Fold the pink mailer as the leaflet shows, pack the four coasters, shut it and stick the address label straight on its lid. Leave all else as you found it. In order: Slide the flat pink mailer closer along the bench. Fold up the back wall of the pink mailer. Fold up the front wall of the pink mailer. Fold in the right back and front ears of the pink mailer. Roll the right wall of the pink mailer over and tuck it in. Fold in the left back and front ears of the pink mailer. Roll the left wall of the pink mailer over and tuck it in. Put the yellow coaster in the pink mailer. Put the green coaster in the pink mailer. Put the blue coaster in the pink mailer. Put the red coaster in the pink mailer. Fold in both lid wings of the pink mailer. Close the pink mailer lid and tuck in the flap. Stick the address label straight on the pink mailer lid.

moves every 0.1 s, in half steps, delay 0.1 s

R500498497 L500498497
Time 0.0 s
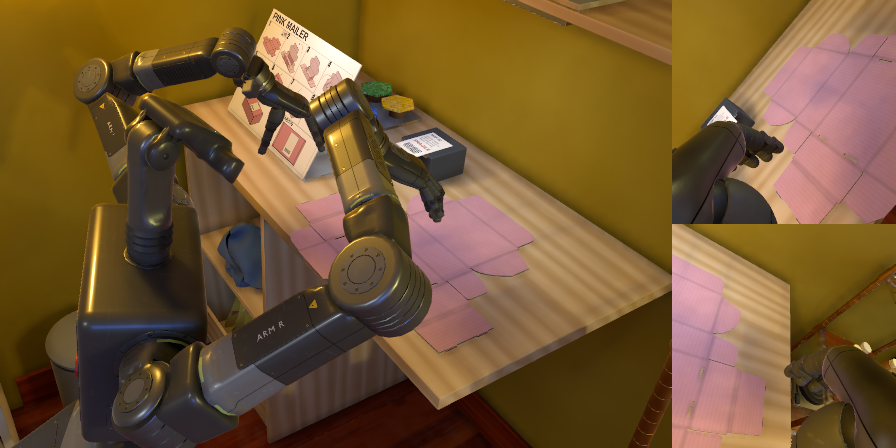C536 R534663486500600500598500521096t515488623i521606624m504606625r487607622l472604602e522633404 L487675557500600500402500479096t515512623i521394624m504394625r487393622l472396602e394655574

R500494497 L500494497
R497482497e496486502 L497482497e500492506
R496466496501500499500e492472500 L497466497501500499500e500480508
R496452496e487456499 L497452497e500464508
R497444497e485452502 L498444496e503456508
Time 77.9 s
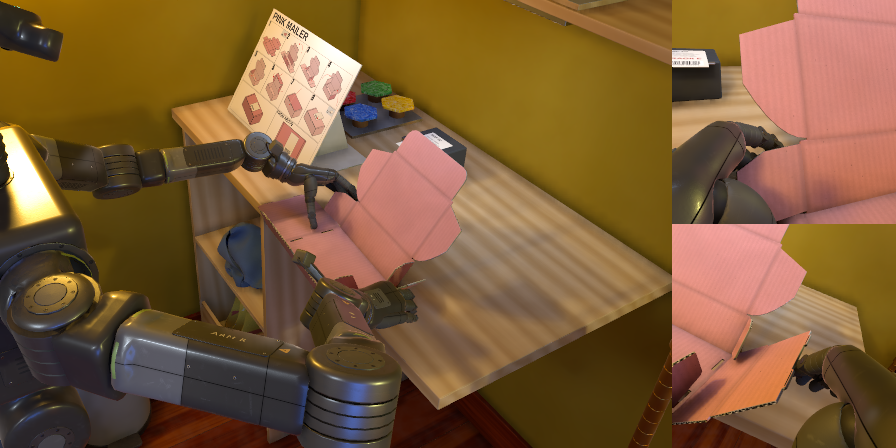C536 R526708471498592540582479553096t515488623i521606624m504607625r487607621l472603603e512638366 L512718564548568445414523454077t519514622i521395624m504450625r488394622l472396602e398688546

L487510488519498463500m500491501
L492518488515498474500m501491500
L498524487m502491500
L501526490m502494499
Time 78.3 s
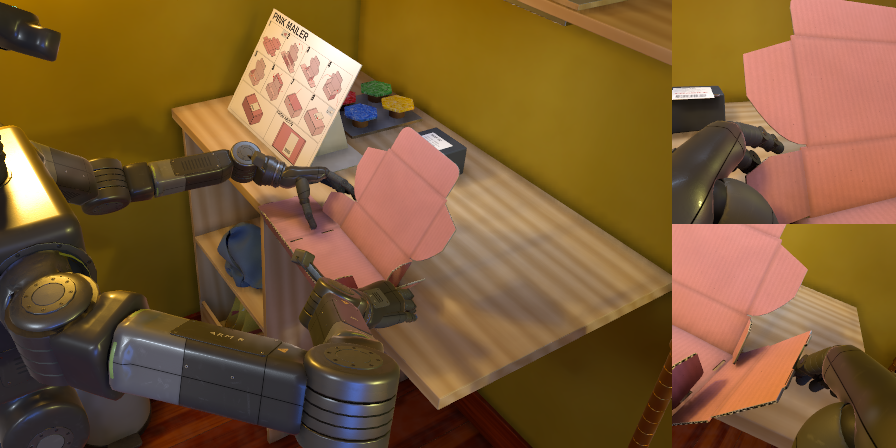C536 R526708471498592540582479553096t515488623i521606624m504607625r487607621l472603603e512638367 L511717564559564450420541456077t525511623i521395624m504443625r488394622l472396602e395693543

Lm501499500
Lm499505501
hold
hold
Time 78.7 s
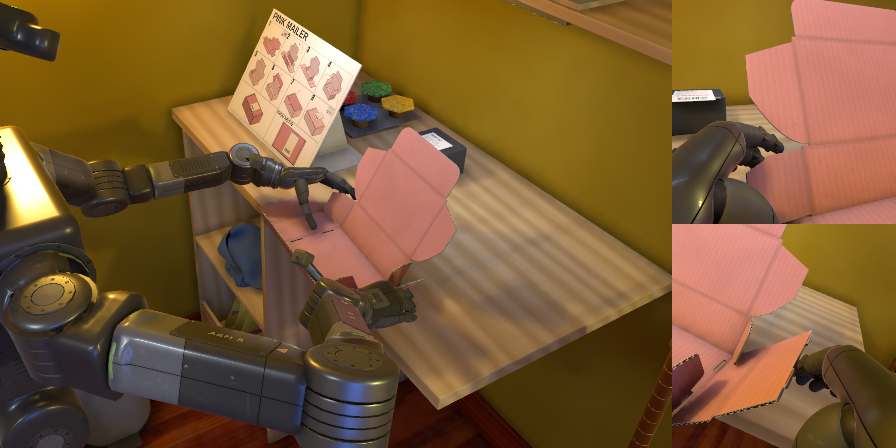C536 R526708471498592540582479553096t515488623i521606624m504607625r487607621l472603603e512638367 L510717564560563451420541456079t527511623i521395624m505439626r488394622l472396602e394693542

Lt501500500i500510502m501492499
Lt500499500i500518503m502492499
Lt498501500i502518503m503492499
Li502516501m502490499
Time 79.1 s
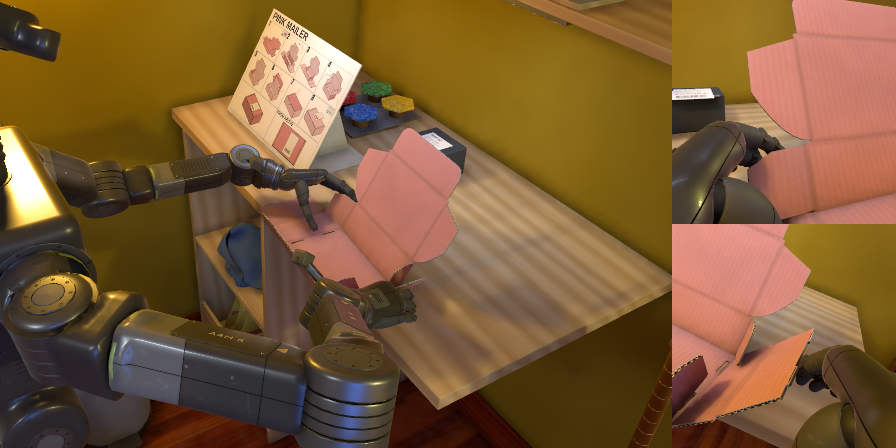C536 R526708471498592540582479553096t515488623i521606624m504607625r487607621l472603603e512638366 L510718564559563451420541457074t533509623i521405626m505435626r488394622l472396602e395694542

Li502517500m500493500
Li500517499m499496501
L501514490i499514499
Li500506500
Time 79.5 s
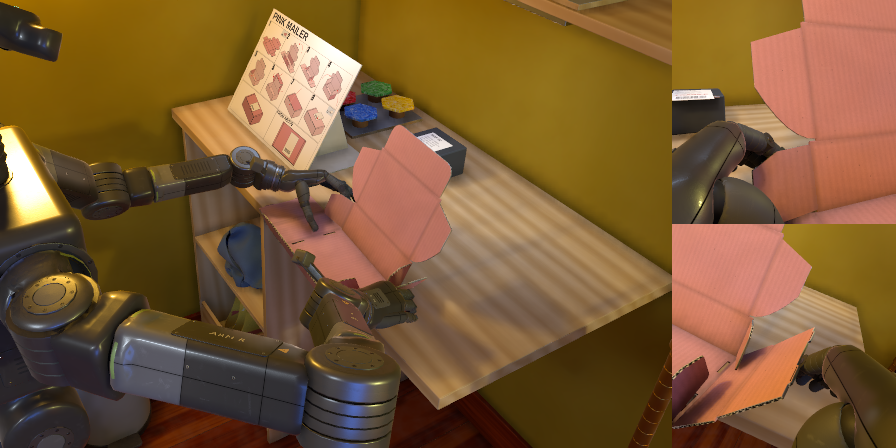C536 R526708471498592540582479553096t515488623i521606624m504607625r487607621l472603603e512638366 L511718564560563451420542457069t534509623i524424626m507427626r488394622l472396602e395694542

Lt492503500i500500501m499501500
Lt492504499i501499500
hold
hold
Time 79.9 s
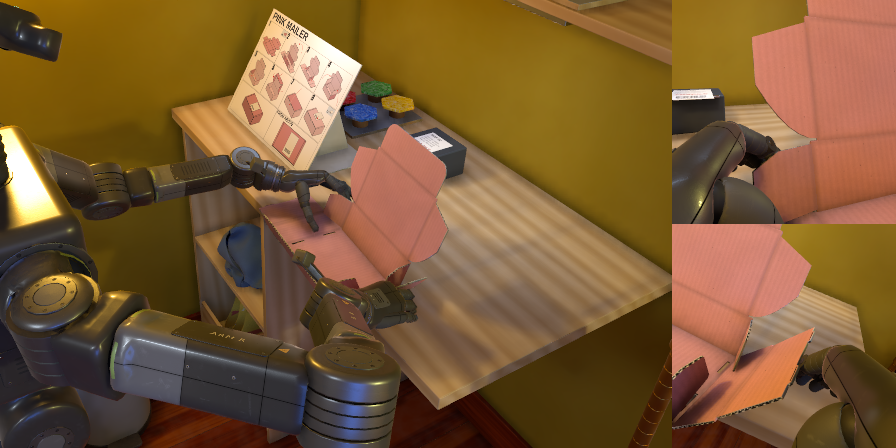C536 R526708471498592540582479553096t515488623i521606624m504607625r487607621l472603603e512638367 L511718564560563451421542457067t535509622i524428626m505427626r488394622l472396602e395694541

hold
Li497510500
Li497508500
Li498505500
Li500498501
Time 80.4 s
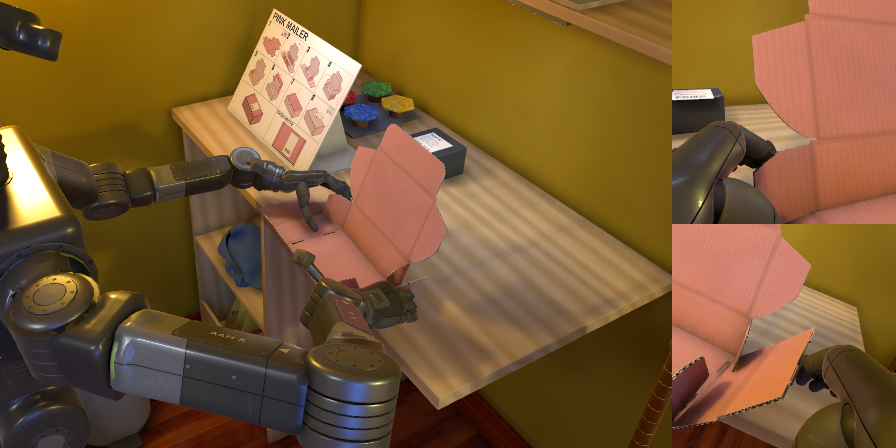C536 R526708471498592540582479553096t515488623i521606624m504607625r487607621l472603603e512638366 L511718564560563451421543457064t535510622i521435626m505427626r488394622l472396602e395695541

Lt491504500i500497501
Lt491505500
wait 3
Li500512498
Li500513497
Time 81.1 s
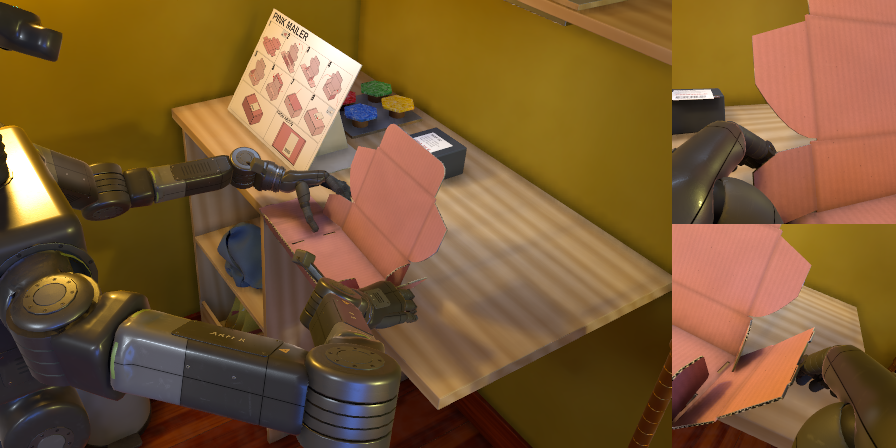C536 R526708471498592540582479553096t515488623i521606624m504607625r487607621l472603603e512638367 L511718564561563451421543456065t535510622i521432627m505427626r488394622l472396602e395695541

Li500510498
Lt491505499i500499500
Lt491507499i500497501
Li500497501
